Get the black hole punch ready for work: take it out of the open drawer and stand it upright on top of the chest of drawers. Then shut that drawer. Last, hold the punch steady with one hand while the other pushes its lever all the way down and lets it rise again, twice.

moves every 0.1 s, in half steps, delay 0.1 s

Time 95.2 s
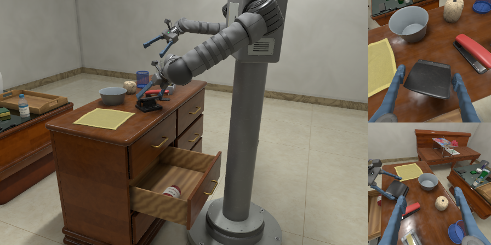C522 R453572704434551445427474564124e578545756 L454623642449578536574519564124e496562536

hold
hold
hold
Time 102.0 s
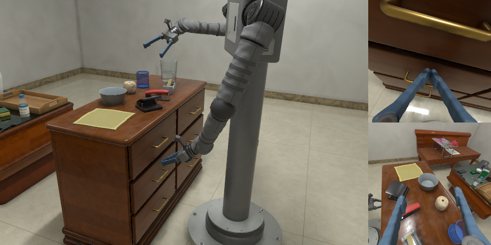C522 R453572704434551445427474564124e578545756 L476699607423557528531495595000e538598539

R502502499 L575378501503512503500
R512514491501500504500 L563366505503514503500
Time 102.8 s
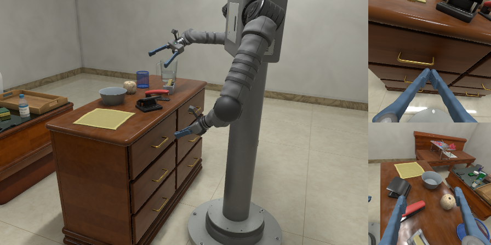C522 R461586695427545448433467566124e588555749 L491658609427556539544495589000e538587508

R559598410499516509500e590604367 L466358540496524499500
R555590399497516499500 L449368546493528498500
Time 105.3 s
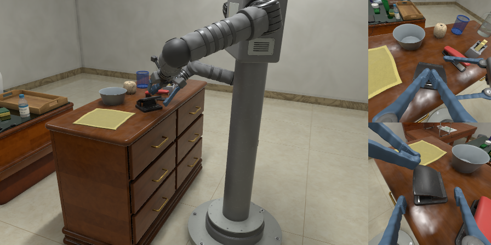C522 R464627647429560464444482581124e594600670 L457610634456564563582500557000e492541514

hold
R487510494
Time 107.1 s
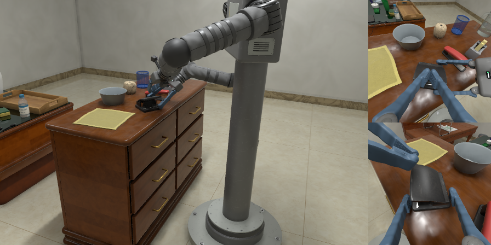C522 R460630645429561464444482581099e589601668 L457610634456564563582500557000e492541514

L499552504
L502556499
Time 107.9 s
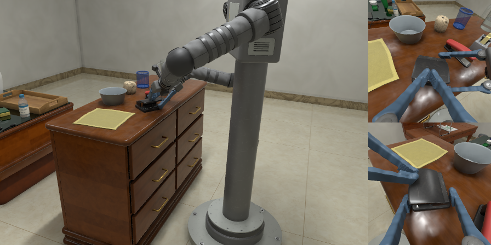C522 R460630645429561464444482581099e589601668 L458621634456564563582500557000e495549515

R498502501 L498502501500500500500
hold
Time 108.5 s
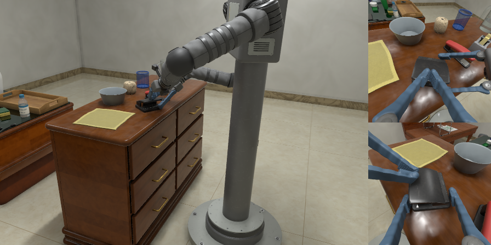C522 R460630645429560464444482581099e589601668 L457619634456563564582500557000e495549515

L501528497
L501542497
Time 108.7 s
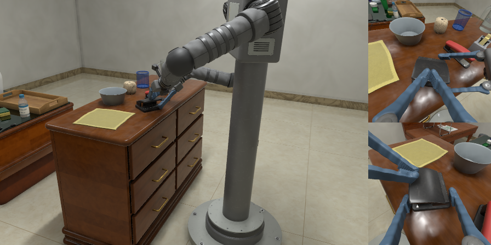C522 R460630645429561464444482581099e589601668 L457619634456563564582500557000e495549515

L501546497
R498502501
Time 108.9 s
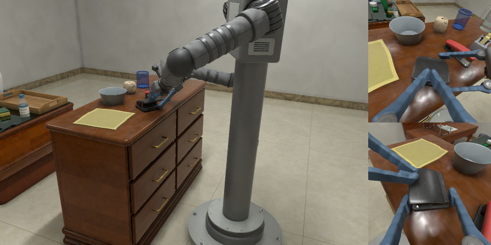C522 R460630645429561464444482581099e589601668 L458621634456563564582500557000e496550515

hold
hold
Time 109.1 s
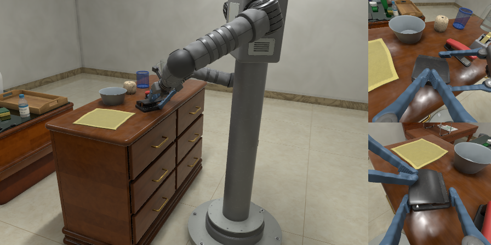C522 R460630645429561464443482581099e589601668 L458621634456563564582500557000e496550515

L498516501
L496500501
L494480506
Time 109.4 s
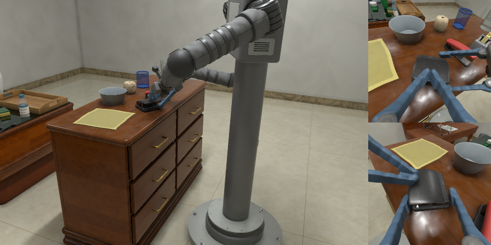C522 R460630645429561464443482581099e589601668 L458620634456563564582500557000e496549515

L493466509
L492460507
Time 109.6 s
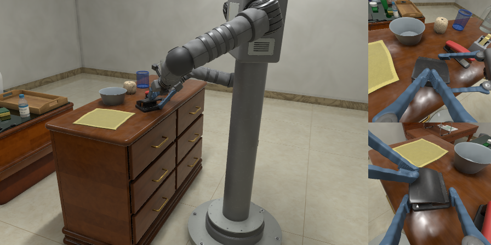C522 R460630645429561463443482581099e589601668 L457618634456563564582500557000e495548515

L495460504
L498482501497500499500
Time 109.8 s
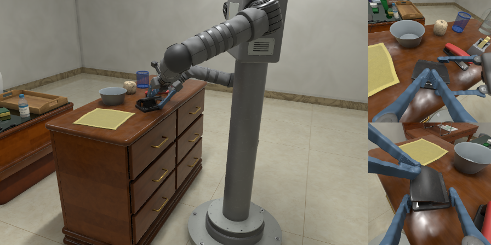C522 R460630645429561464443482581099e589601668 L457616635456563564582500557000e494546515

R498502501 L500504500497498499500
L503530497497498497500
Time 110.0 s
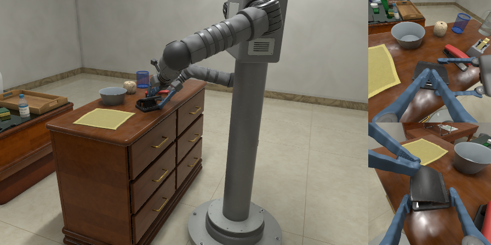C522 R460630645429561464443483581099e589601668 L457614635456564563582500557000e493544515

L504540492
L505542492
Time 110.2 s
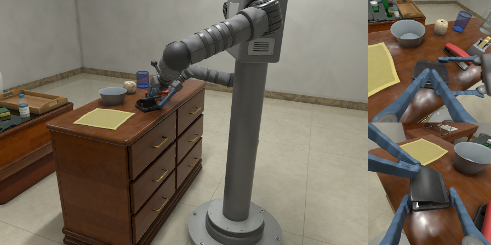C522 R460630645429561464443482581099e589601668 L457616635456565562582500558000e493544516

L505544492
L504544492
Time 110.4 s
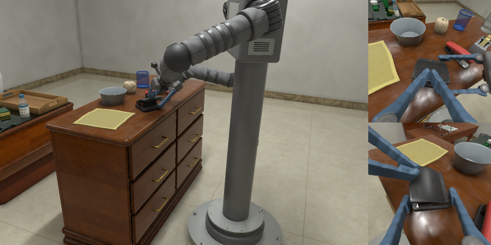C522 R460630645429561463443483581098e589601668 L457618634456565562582500558000e493546516

L502542495
L501542497
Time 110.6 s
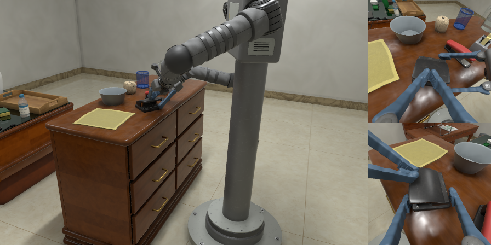C522 R460630645429561463443483581098e589601668 L457620634456564563582500558000e494547516

L499542498
hold
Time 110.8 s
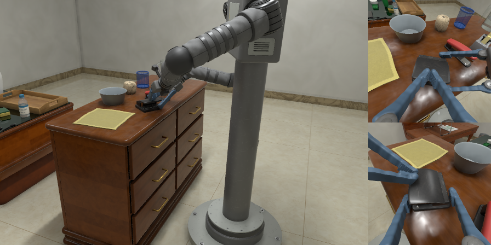C522 R460630645429561463443483581098e589601669 L458621633456564563582500558000e495548515

L498534501
hold
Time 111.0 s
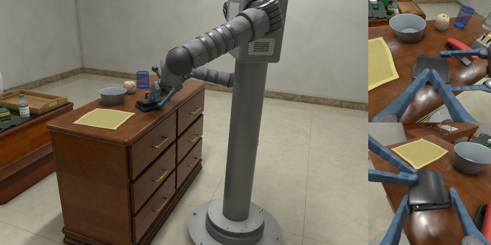C522 R460630645429561463443483581098e589601669 L458621633456564563582500558000e495549515

hold
L496516501
L497498503
L494476506
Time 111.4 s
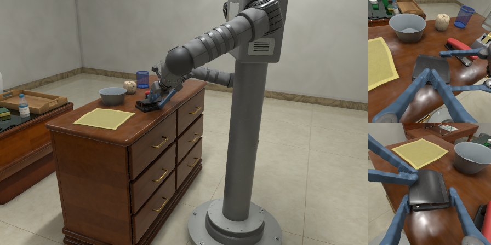C522 R460630645430561463443483580098e589601669 L458621633456564563582500558000e495548515

L493456509499500498510
L496438506e484458497
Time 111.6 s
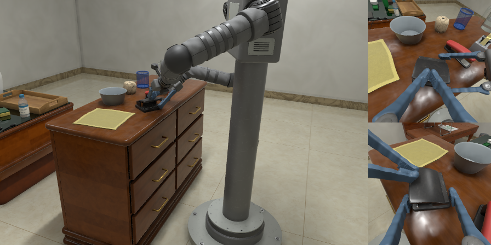C522 R460630645429561463443483580098e589601669 L457618634456565562582500558000e494547516

R498502501503502501525 L502420495500500500540
L516404475500500500540
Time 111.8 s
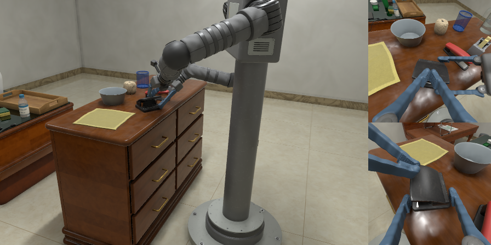C522 R460630645429561463443483581098e589601668 L457614635457565562582499558000e492543516

L530398455500500500540
L542402440500500500540
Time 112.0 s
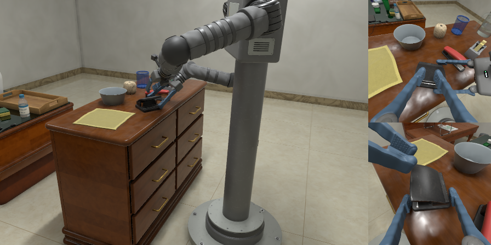C522 R460630645429561463443483581099e589601668 L458606633456565562582500558037e492539514

R500500500 L545408437500500500540
R510488505500500500500 L542424444500500500540
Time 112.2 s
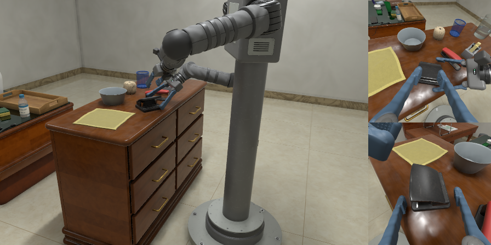C522 R460630645429561464444482581123e589601668 L461598628456565562581500558049e493534509

R524476513 L531440457500500500540
R541458525499498503500 L520464474500500500540
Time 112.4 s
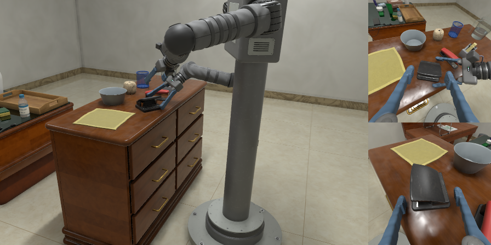C522 R461630646429561464444482581123e590601668 L465592623456565562581500558081e495529503

R552444538499494503500 L510482488500502500540
R558430555496486508500 L504494494500502500536
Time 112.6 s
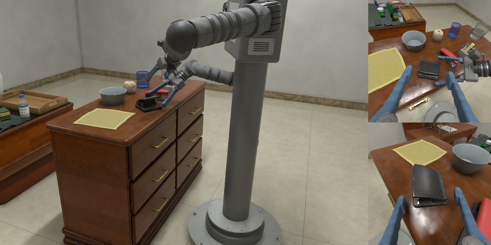C522 R464626648429560464444482580123e592600669 L466589621456565562581500558099e496526500

R559420570496476512500
R558414579494470517500
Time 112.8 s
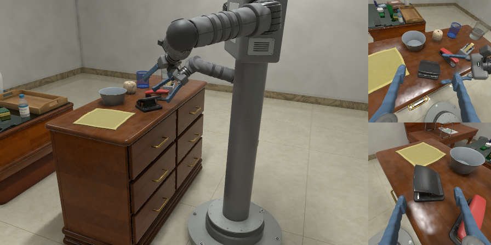C522 R469621652429559461441481579123e596599674 L466589621456565562582500558121e496525500

R554414578494468517500
R543426565493472515500
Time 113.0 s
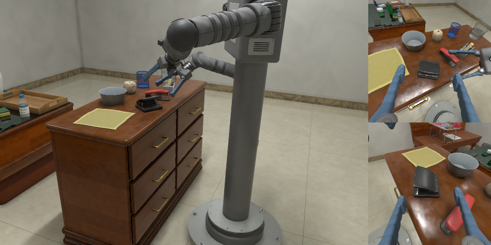C522 R473615659430555455436480574123e600596687 L466589621456565563582500557124e497525499

R530442549494478513500
R517464530496486508500
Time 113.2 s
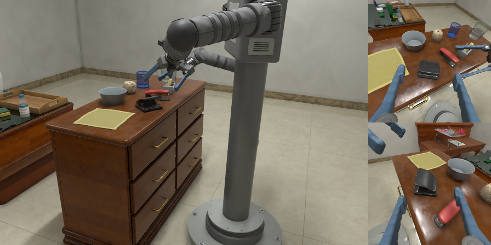C522 R477609664432552448431478569123e603590700 L466589621456565563582500557124e497525499

hold
hold
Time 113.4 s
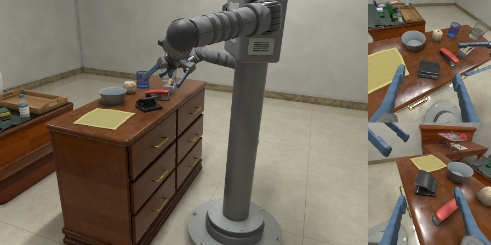C522 R478606666433550445429477567123e604587707 L466589621456565563582500557124e497525499

hold
hold
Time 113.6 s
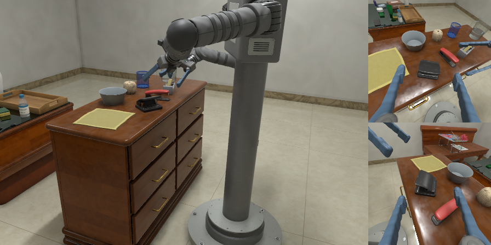C522 R478605666433550445429477566123e604586709 L466589621456565563582500557124e497525499

hold
hold
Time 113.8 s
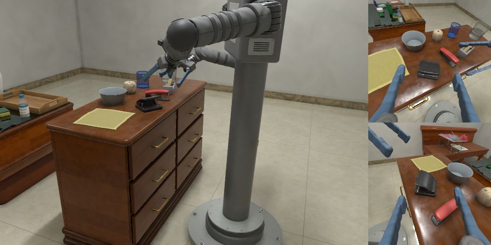C522 R478605667433549445429477566123e604586709 L466589621456565563582500557124e497525499

hold
hold
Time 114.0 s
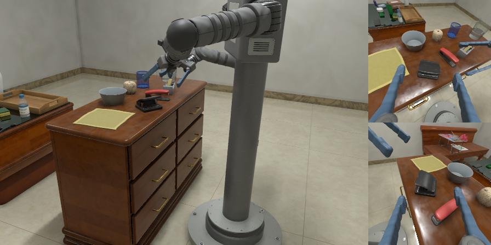C522 R478605667433549445429477566123e604586709 L466589621456565563582500557124e497525499

hold
hold
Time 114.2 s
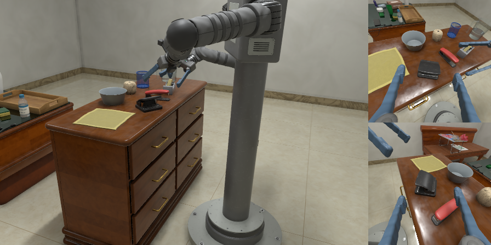C522 R478605667433549445429477566123e604586709 L466589621456565563582500557124e497525499

done
